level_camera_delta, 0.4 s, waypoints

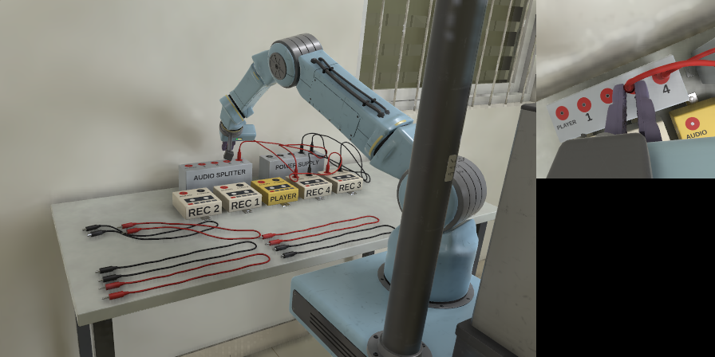R -113 382 1357, -19 77 61, 95 0 30, 10. Base. Camera 519, 2 33 94, 100 -5 0

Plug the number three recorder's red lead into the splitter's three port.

R500511501500500500490 B500500500
